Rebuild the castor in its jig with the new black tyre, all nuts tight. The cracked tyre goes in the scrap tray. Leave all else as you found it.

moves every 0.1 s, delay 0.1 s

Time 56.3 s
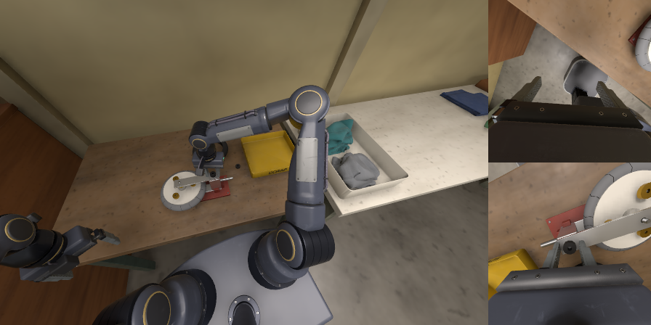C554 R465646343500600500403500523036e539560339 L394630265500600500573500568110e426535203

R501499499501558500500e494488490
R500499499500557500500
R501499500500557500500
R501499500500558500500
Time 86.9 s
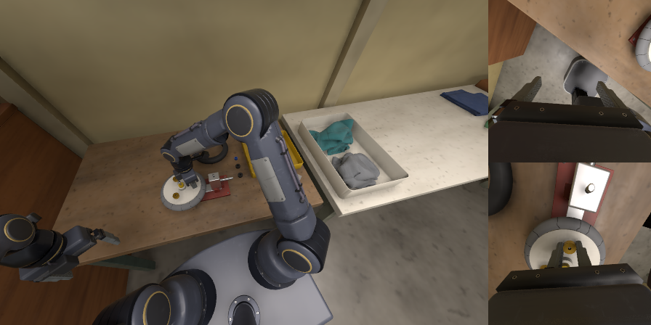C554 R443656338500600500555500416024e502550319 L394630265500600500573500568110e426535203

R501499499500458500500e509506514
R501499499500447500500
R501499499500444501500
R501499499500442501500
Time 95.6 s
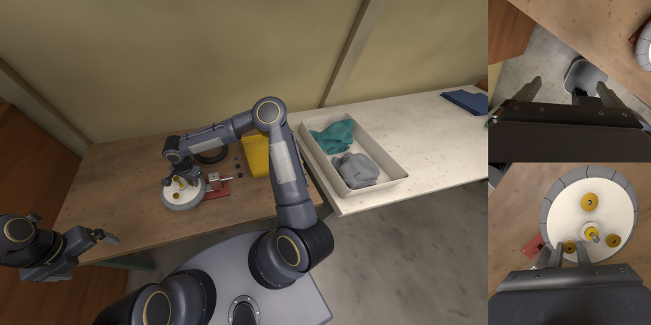C554 R443656337500600500401500514025e517573344 L394630265500600500573500568110e426535203

R501500499500443500500
R501500499500443500500
R501500499500443500500e503515507
R501500499500446500500
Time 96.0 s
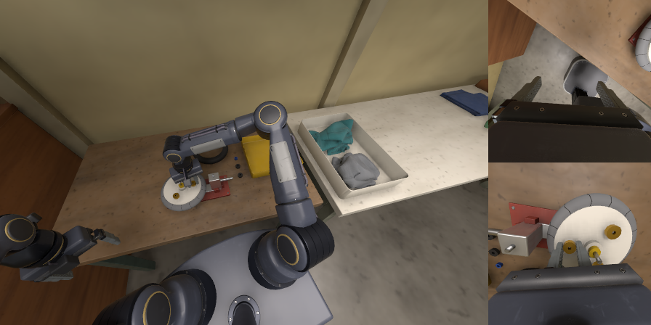C554 R443656337500600500423500436025e518579347 L394630265500600500573500568110e426535203

R501500500500466500500
R501500499500487500500
hold
hold
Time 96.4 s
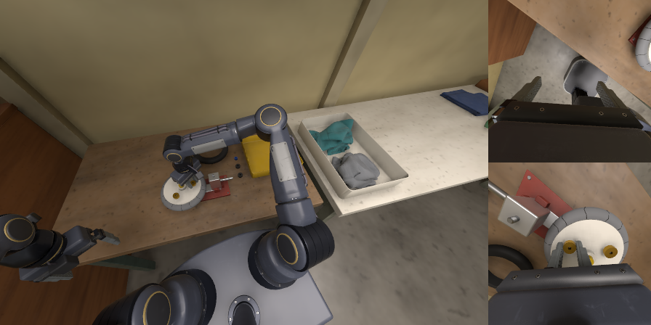C554 R443656337500600500446500416025e519580348 L394630265500600500573500568110e426535203

hold
R501500499500501500510
R501500499500503500508
R501500500500508500500
R501500500500516500500
R501499500500532500500
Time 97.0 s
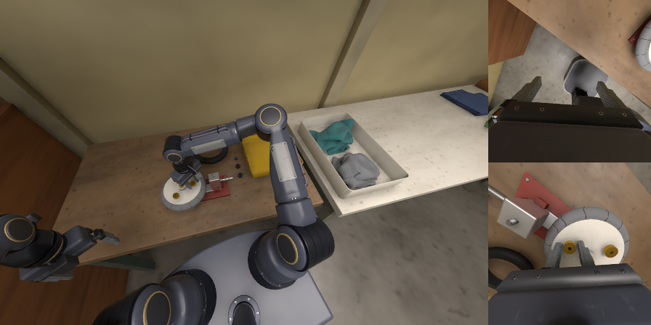C554 R443656337500600500439500421033e519579348 L394630265500600500573500568110e426535203

R501499499500548500500e498491496
R501499499500556500500
R501499500500556500500
R501499499500557500500e497488493
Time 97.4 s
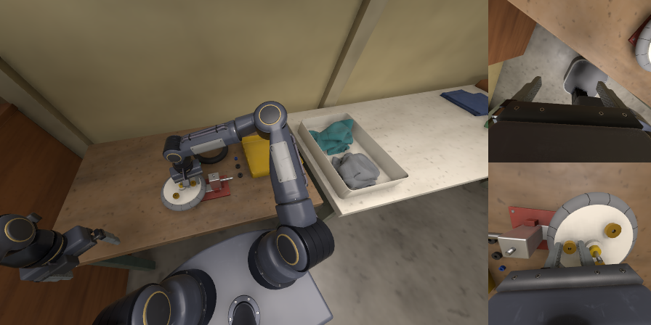C554 R443656337500600500402500478033e518575345 L394630265500600500573500568110e426535203

R501499499500557500500
R501499500500557500500
R501499499500557500500e495488492
R501499499500558500500
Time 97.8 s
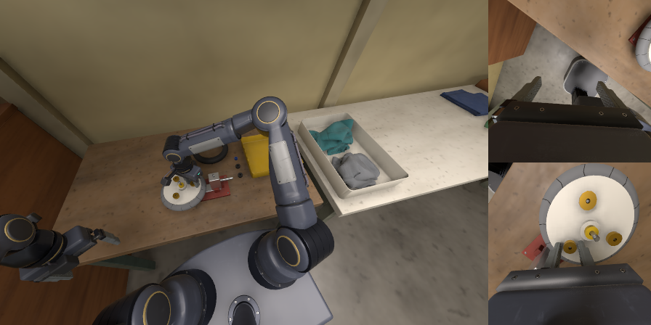C554 R443656337500600500412500548033e517570343 L394630265500600500573500568110e426535203

R501500499500558500500
R501499500500557500500
R501499500500558500500e495489490
R500499500500557500500
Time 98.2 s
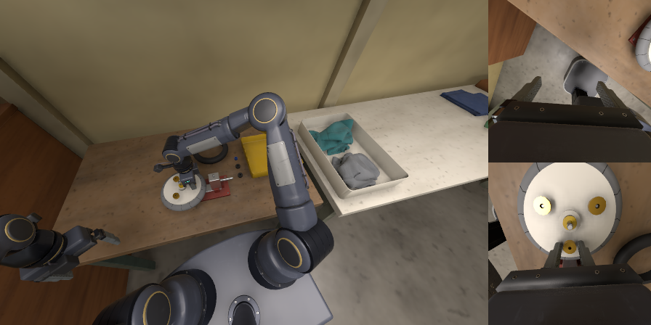C554 R443656337500600500488500599033e514564337 L394630265500600500573500568110e426535203

R501500499500557500500
R501499499500557500500
R501499499500556500500e494490489
R501499500500557500500
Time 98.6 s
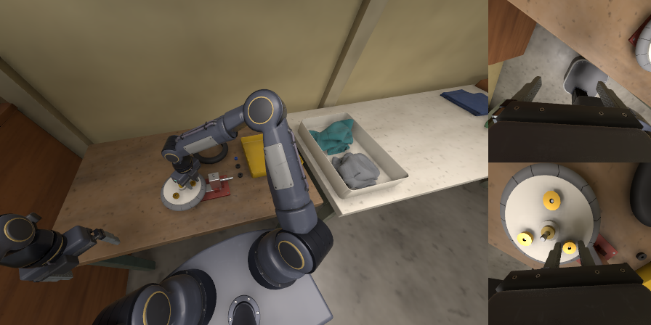C554 R443656337500600500566500575033e511558332 L394630265500600500573500568110e426535203

R501499500500557500500
R501499500500557500500
R501499499500556500500e493491488
R501499499500557500500
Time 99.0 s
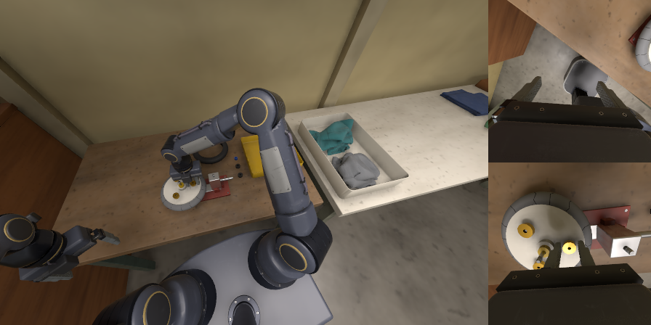C554 R443656338500600500600500501033e508554326 L394630265500600500573500568110e426535203

R501499499500558500500
R501499499501557500500
R501499500501554500500e492493486
R501500500500535500500
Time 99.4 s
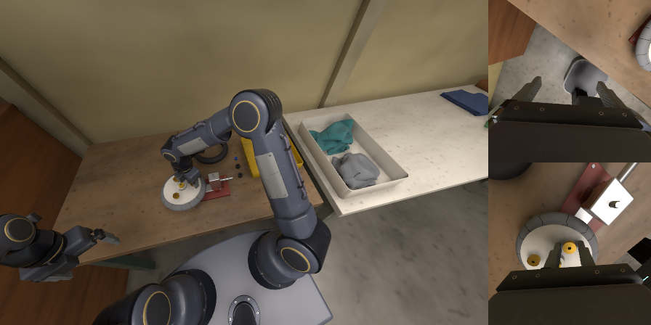C554 R443656337500600500576500435033e504551321 L394630265500600500573500568110e426535203

R501500500
hold
hold
hold
R501499499500499501467
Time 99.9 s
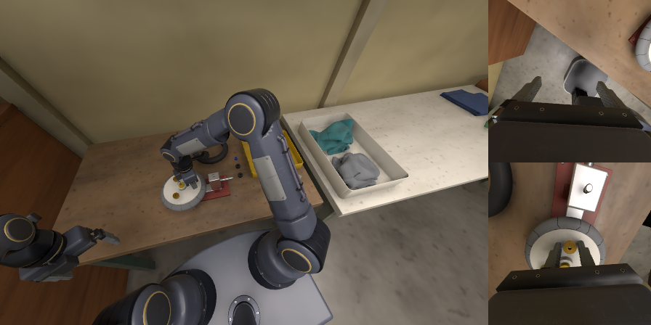C554 R443656338500600500552500415033e503551320 L394630265500600500573500568110e426535203

R501499499500497501500
R502499500500492500500
R502500500500484500500
R501500500500467500500
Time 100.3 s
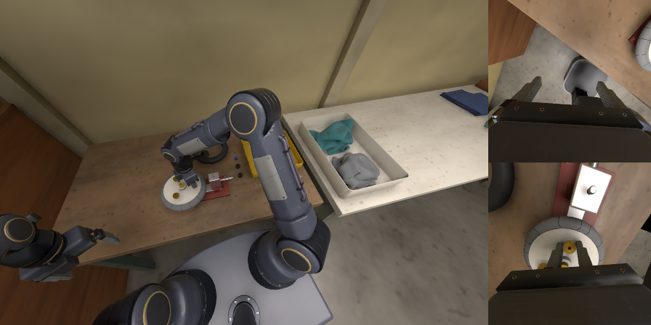C554 R443656337500600500559500419025e504550320 L394630265500600500573500568110e426535203

R501500499501452500500
R501500499501445500500
R501500499500443500500e510510517
R501500499500444500500
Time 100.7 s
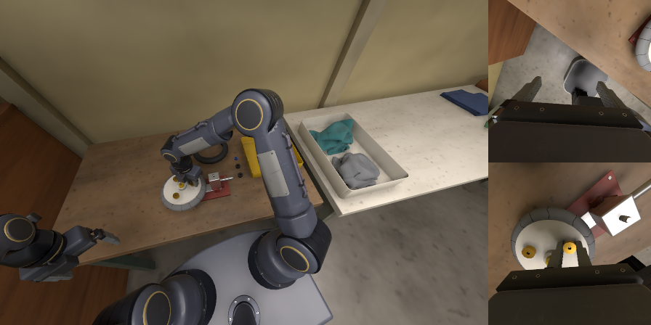C554 R443656337500600500599500487025e508554326 L394630265500600500573500568110e426535203

R501500499500444500500
R501500499500443500500
R501500499500442500500e509513516
R501500499500442500500
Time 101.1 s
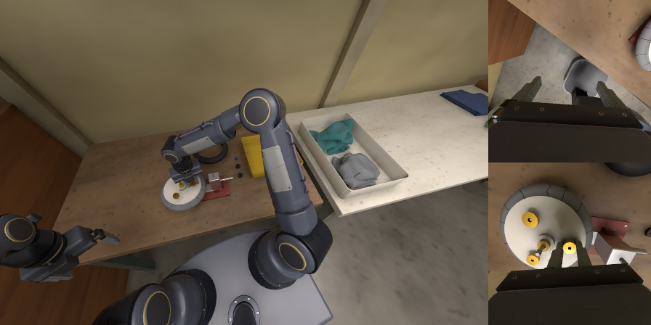C554 R443656337500600501577500564025e511558332 L394630265500600500573500568110e426535203

R502500499499442500500
R502500499499443500500
R502500499500443500500
R501500499500442500500e506515513
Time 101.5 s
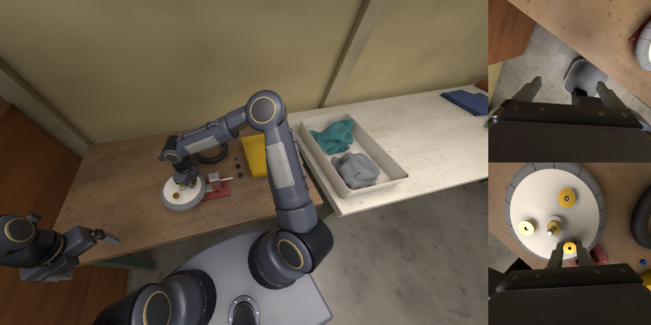C554 R443656337500600500504500600025e514563337 L394630265500600500573500568110e426535203

R501500500500442500500
R502500500500442500500
R502500500500443500500
R502500499500444500500e504515510
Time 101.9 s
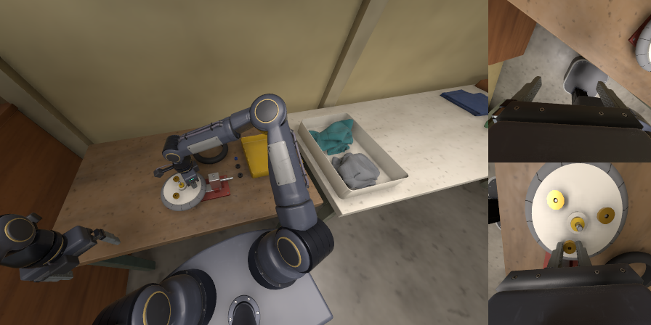C554 R443656337500600500436500577025e516568341 L394630265500600500573500568110e426535203

R501500499500443500500
R501500499500442500500
R501500500500442500500e503515508
R501500500500442500500
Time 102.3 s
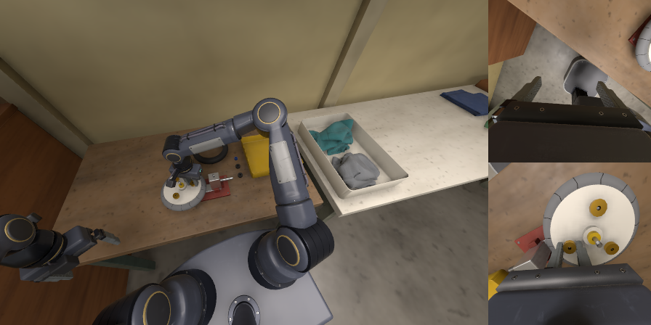C554 R443656337500600500400500493025e518575345 L394630265500600500573500568110e426535203

R501500500500443500500
R501500499500443500500e502514507
R501500499500447500500
R501500499500467500500
